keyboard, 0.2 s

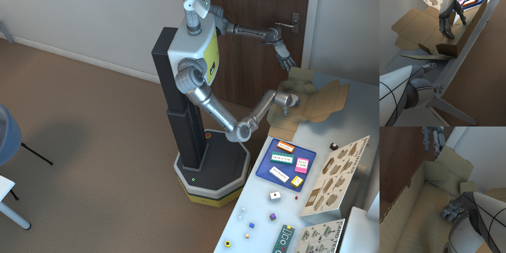R 324 1789 1420, 1 100 1, 64 -1 77, 85, tips 10 -2 133, 25 99 135, 6 99 135, -11 102 132. L 322 1764 1758, -4 100 6, -55 -7 83, 58, tips 26 -88 116, 37 -156 103, 6 -170 105, -25 -159 103. Base. Camera 2587, -12 79 60, 99 15 0

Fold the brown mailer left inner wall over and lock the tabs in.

R> r14 x3
